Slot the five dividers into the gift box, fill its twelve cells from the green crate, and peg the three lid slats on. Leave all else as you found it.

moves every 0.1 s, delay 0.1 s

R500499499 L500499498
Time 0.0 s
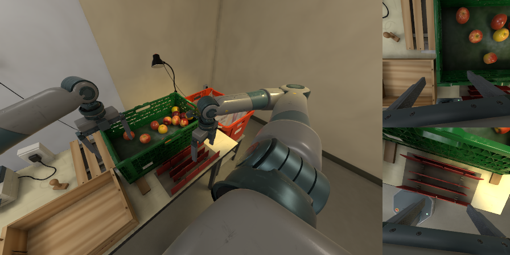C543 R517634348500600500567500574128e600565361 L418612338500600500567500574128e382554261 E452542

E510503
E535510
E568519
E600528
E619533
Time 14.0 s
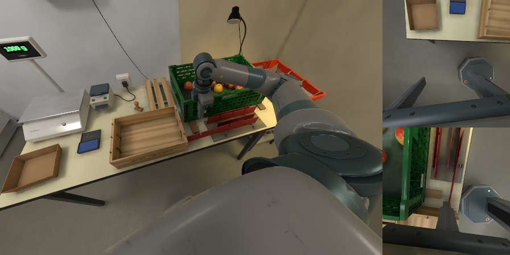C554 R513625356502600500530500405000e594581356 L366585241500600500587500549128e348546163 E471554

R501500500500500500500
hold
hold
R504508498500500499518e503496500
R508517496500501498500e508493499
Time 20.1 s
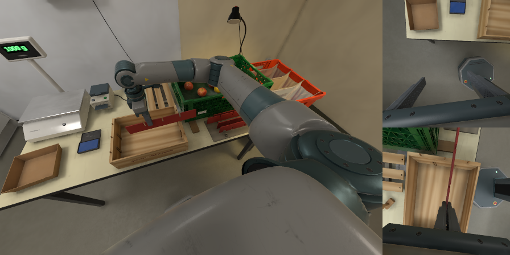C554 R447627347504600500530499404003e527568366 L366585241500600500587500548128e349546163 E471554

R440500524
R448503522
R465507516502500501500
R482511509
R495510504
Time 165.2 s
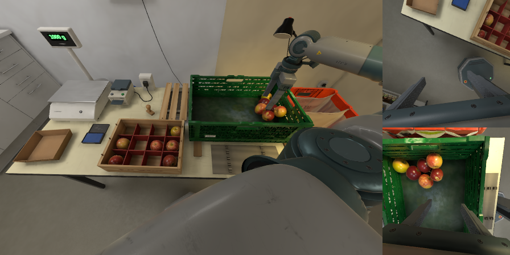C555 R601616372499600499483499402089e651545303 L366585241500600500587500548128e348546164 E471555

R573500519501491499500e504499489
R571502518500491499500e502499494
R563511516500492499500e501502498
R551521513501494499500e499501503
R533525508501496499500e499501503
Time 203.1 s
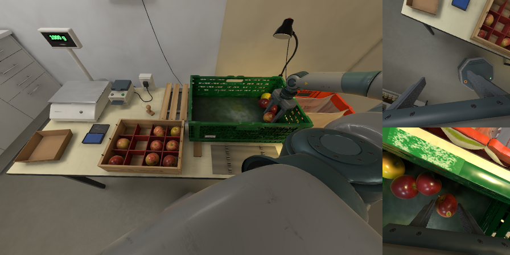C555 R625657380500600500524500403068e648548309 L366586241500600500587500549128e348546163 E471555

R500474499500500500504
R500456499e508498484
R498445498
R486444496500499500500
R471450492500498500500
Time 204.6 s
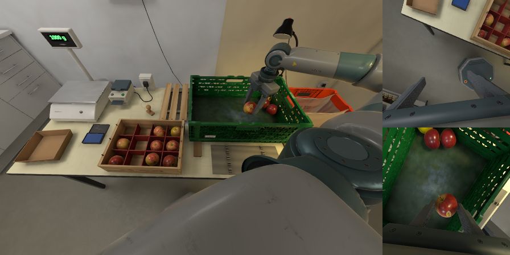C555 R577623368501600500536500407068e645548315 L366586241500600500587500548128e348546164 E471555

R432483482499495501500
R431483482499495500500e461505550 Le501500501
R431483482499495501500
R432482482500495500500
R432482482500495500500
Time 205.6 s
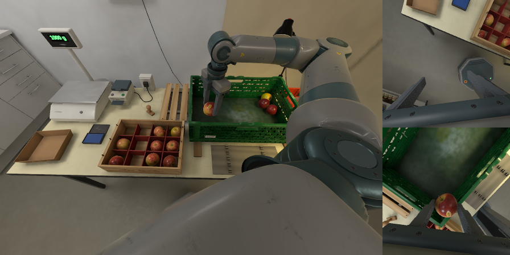C555 R521611354500600500549500413068e608552354 L366586241500600500587500549128e348546163 E471555

R431493481500495500500
R431497481500495500500
R431503481500495501500
R432509482500495501500
R433515482500495501500
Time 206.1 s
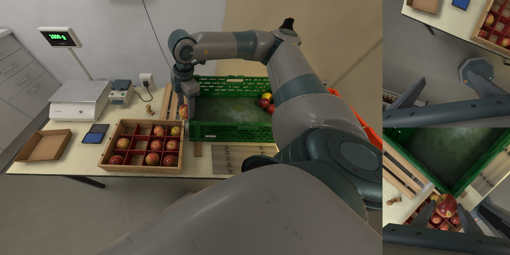C555 R492608347501600500555499417068e577550367 L366585241500600500587500548128e348546163 E471555

R434519483500495501500e427512506
R434521483500495501500e429512502
R434522483500495501500e430512498
R434523483500494501500
R434523483501495501500
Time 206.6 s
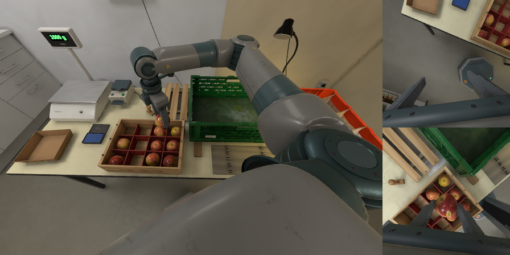C555 R465617340501600499561499421068e547555370 L366586241500600500587500549128e348546163 E471555

R434523483501495501500
R435522483501495502500
R439521485500495502500
R447520487500495502500
R462519491
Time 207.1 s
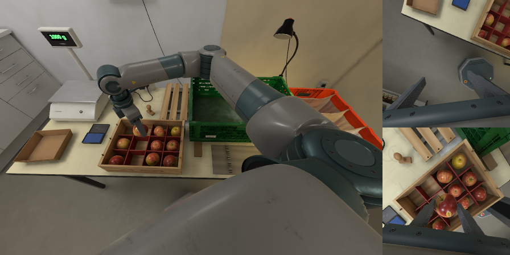C555 R439627333501600499567499425068e520561365 L366586241500600500587500549128e349546163 E471555

R478518495
R491512498
hold
hold
hold
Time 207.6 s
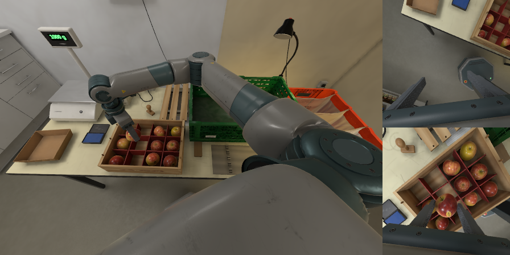C555 R431632331500600500568500427068e511565361 L367586241500600500587500548128e349546163 E471555

hold
hold
R502499500
R503499501
hold
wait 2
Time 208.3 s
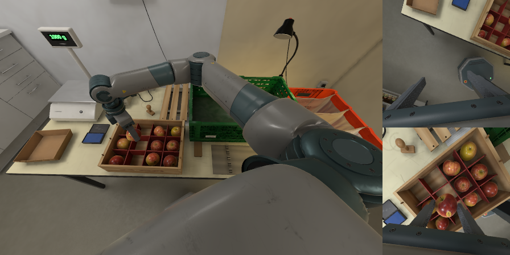C555 R431632331500600500568500427068e511565361 L366586241500600500587500549128e349546163 E471555

hold
R501508499
R502519499
R502533499
R502541500501500500500
R501544500
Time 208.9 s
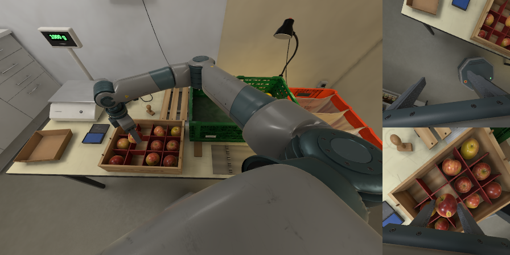C555 R431639331500600499568500427068e511568361 L366586241500600500587500549128e349546163 E471555

R502543500
R501537500500500500500
R502532500
R501525499
R501519499500500500510
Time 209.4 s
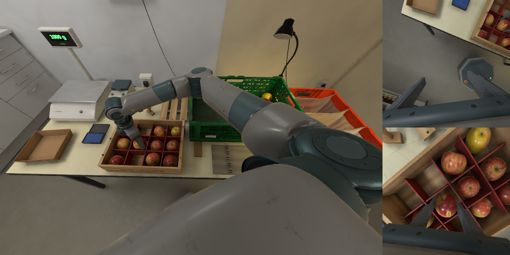C555 R431656332501600500568500427068e511577358 L366586241500600500587500548128e349546163 E471555

R501511499500500500504
R502505500
hold
hold
hold
R501486499
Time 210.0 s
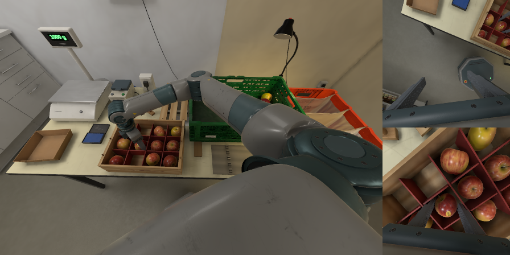C555 R431660332501600500568499427072e511580357 L366586241500600500587500549128e349546163 E471555

R501472499
R501453500
R504442501
R515440506500502500500
R530447511500503500508
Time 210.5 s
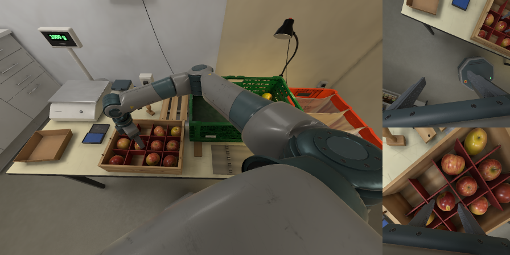C555 R431648332500600500568500427072e511574359 L366586241500600500587500548128e349546163 E471555

R546458518500505500500
R557466522500506500500
R563470525500507500500
R565473525500507500500
R566473526500507499500
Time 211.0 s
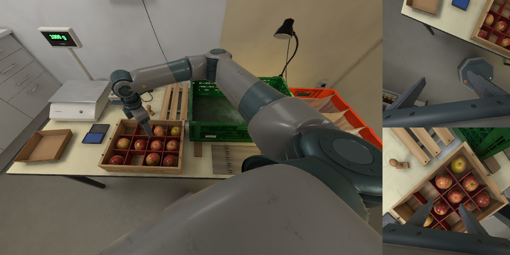C555 R448631339499600500563501422080e529564367 L366586241500600500587500548128e349546163 E471555

R566473526500508499500
R566474526499508499500e568482504
R567476526499508499500e570483500
R568480526499507499500e571484496
R569485526500507499500 Le500499502
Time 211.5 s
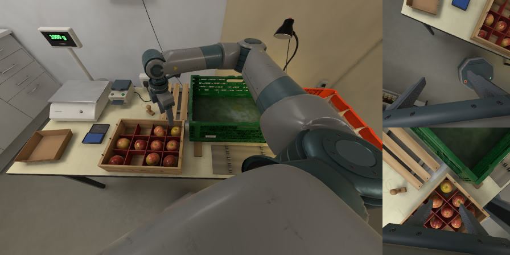C555 R474620350499600500555501416080e557557370 L366586241500600500587500549128e348546163 E471555

R569490527500508499500
R569494527500508499500
R570499527500508499500
R570501527500507500500
R570503528500507500500
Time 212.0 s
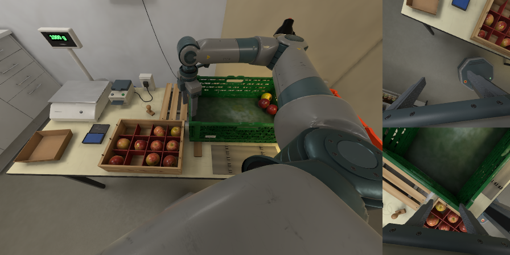C555 R501616361500600500545500411080e586553365 L366586241500600500587500549128e348546163 E471555

R570505528500508500500
R570508527500508499500
R569510527500508499500
R569511527500508499500
R569511527501508500500
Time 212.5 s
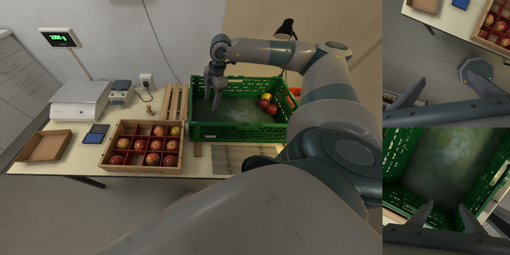C555 R529619372500600500536500407080e612554352 L366586241500600500587500548128e348546163 E471555

R570511527501508500500
R569510527501508500500
R569510527500508499500
R569510527500508499500
R569511527500508499500
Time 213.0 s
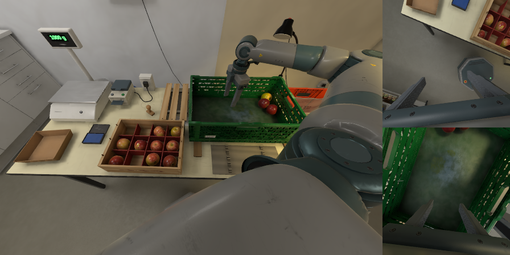C555 R557624384500600500525500403080e628553338 L366586241500600500587500548128e348546163 E471555

R569511527501508500500
R569511526501507500500
R569511526501507499500
R568511526501507499500
R568511527501508499500
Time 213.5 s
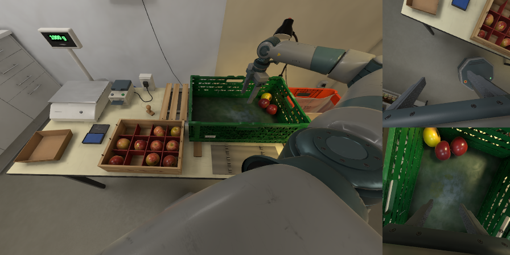C555 R584629395499600499514499401080e636552329 L366586241500600500587500548128e348546163 E471555

R568510527501508499500
R568510527501508499500
R565509525501507499500
R559509523501507500500
R545507518501505500500
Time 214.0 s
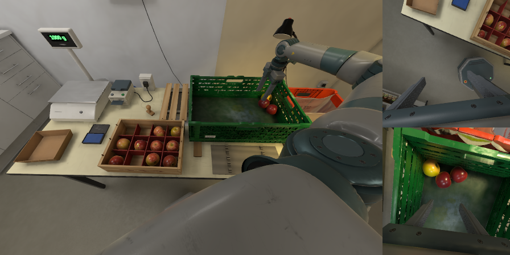C555 R612633406500600499504499400080e638552327 L366586241500600500587500548128e348546163 E471555

R531504512501504499500
R517502507
hold
hold
hold
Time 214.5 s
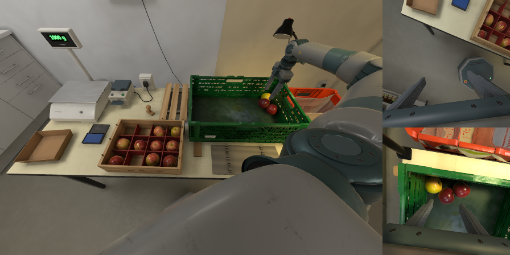C555 R625636412500600500498500400080e636554329 L366586241500600500587500549128e348546163 E471555

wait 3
R499498498
hold
R499498498
hold
hold
R499508499500500500497
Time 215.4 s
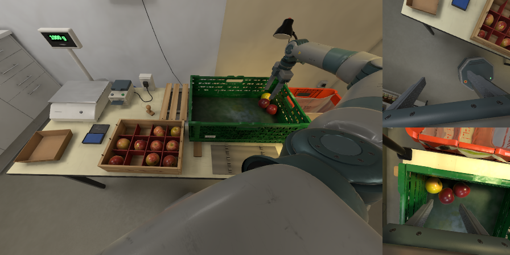C555 R625635412500600500498500400080e636554328 L366586241500600500587500548128e348546163 E471555

R499519499
R498533499
R498541499
R499541498
R500537498
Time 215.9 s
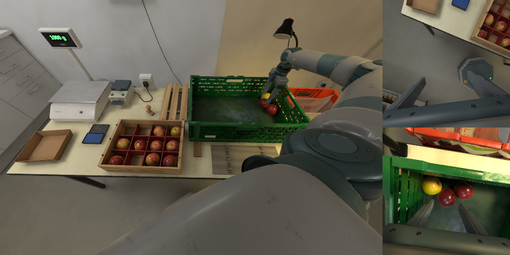C555 R624646412500600500498500400077e635556330 L366586241500600500587500548128e348546163 E471555

R500528498
R500520499
R500511499
hold
hold
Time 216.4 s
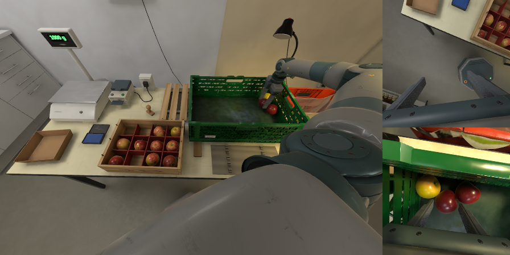C555 R624656411500600500498500400077e633559332 L366586241500600500587500548128e348546163 E471555

R500499499500500500493
hold
R500499499500500500493
hold
R500499499500500500493
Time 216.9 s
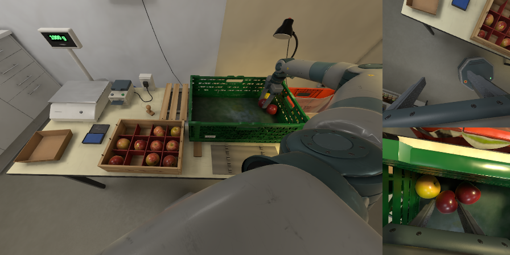C555 R624657411500600500498500400068e633559332 L366586241500600500587500549128e348546163 E471555

hold
R500499499500500500493
R500499499500500500504
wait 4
R500487499
R500473499
R500454499
R497442498
R485443492500502501500
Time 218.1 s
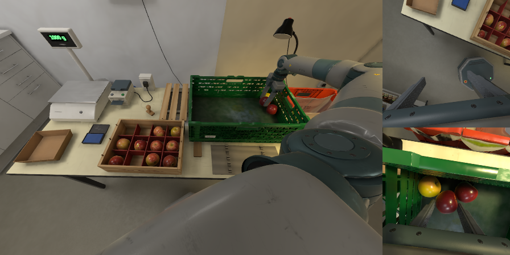C555 R624650411500600500498500400068e634557330 L366586241500600500587500548128e348546163 E471555

R470450484500504500500
R454464475500506500500
R444473470500507500500
R438480466500508501500
R436483465499508501500
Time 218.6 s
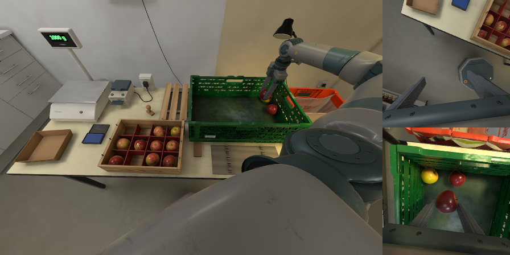C555 R612632405501600500493500400068e639552325 L366586241500600500587500548128e348546163 E471555

R435484464499508501500
R435485465499508501500
R434485465499508501500
R434485464499508501500
R434484464499508501500
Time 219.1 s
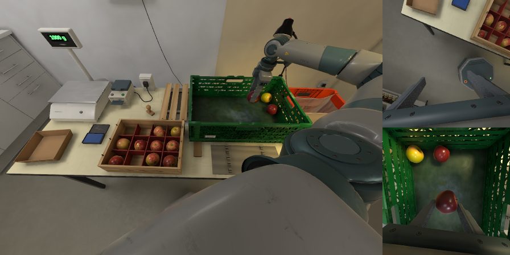C555 R586626392500600500481500402068e639551325 L366586241500600500587500548128e348546163 E471555

R434484465500509500500e483504523
R434485465500509500500e479503527
R434484465500508500500
R435485465499508501500
R435484465499508501500
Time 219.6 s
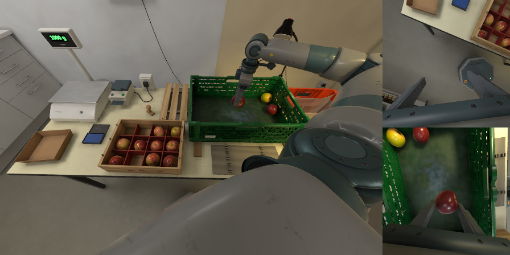C555 R560620378501600501469501405068e632553334 L366586241500600500587500549128e348546163 E471555

R435484465499508501500
R435484465499508500500
R436484465500508500500
R436485465500508500500
R436485465500508501500e439500538
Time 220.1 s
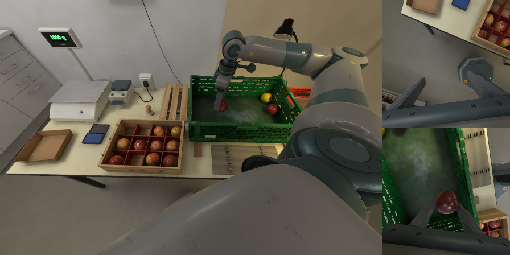C555 R533614364500600500459500409068e616556349 L366586241500600500587500548128e348546163 E471555

R435486465499508501500e434499537
R436488465499509501500e429498534 Le500500501
R436491464499509500500e426501531
R435494465500509500500e421500526
R435499464500508500500e419502521 Le500499501
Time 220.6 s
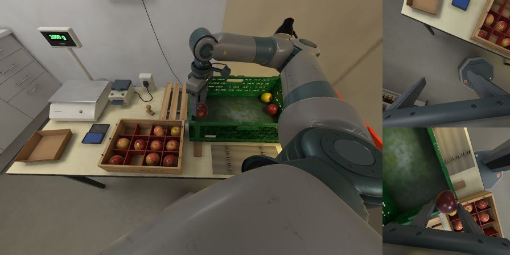C555 R507608350500600500448500415068e589555363 L366585241500600500587500548128e348546163 E471555

R435505465500508501500e421504516
R437512465500508501500
R438516466500508501500
R438519466500508501500
R438521466500508501500
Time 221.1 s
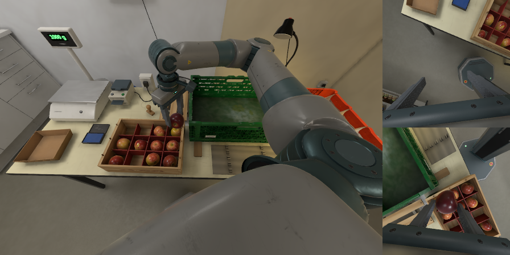C555 R481611336501600500438500421068e557557370 L366586241500600500587500548128e348546163 E471555

R438522466500508501500
R439522466500508501500
R439521467500508501500
R439521467500508501500
R439521467500508501500
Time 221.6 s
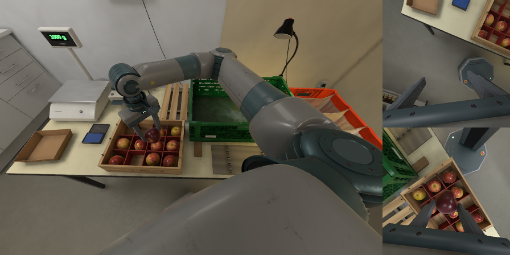C555 R455620323501600500430500429068e527564366 L366586241500600500587500549128e349546163 E471555

R442521469500508501500
R448520472501507501500
R463519480
R479517488
R492511495500501501500
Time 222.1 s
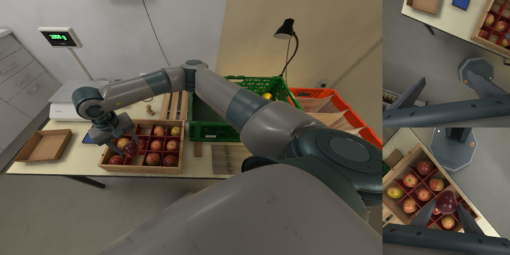C555 R433629311501600500423501436068e503570356 L366586241500600500587500549128e349546163 E471555

hold
hold
R501500500
hold
hold
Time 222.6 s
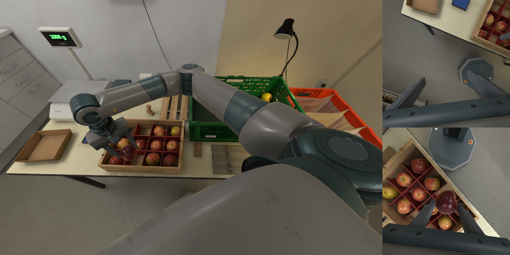C555 R430632310500600500422500437068e501572355 L366586241500600500587500548128e349546163 E471555

hold
hold
R503498500
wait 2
R502499500
hold
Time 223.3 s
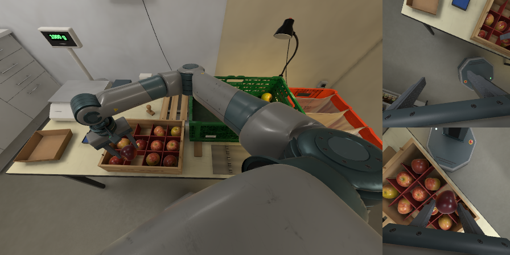C555 R430632310500600500422500437068e502572355 L366586241500600500587500548128e349546163 E471555

hold
R501509500
R501520500
R501533500
R501541500
R502544500
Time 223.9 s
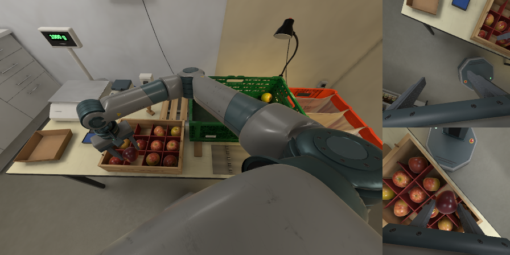C555 R430640310500600500422500437068e502575355 L366586241500600500587500549128e349546163 E471555

R501543499
R502537499
R501531499
R501524500
R501518500500500501510
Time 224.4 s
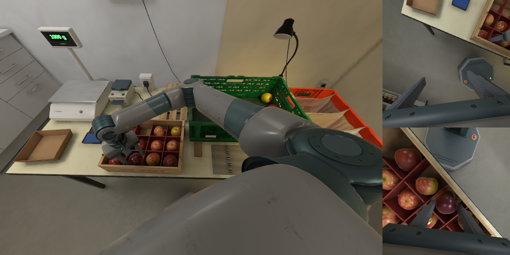C555 R430656310500600500422500437068e504585352 L366586241500600500587500548128e349546163 E471555

R502511499500500500504
R502507500
hold
hold
hold
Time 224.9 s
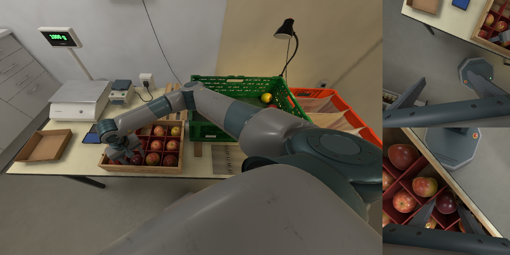C555 R430660310501600500422500437072e504588351 L366586241500600500587500548128e349546163 E471555

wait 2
R501486500
R501472500
R501453500
R504442500
R515441505500498500500
